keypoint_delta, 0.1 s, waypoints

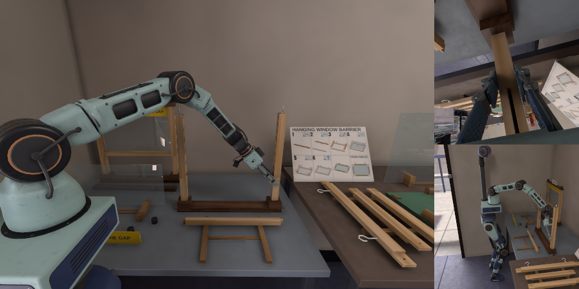R 252 436 842, 67 74 0, 1 0 100, 29. Base. Camera 582, 0 30 95, 100 1 0

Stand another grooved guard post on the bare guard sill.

R500502501500499527500500469 B500500500
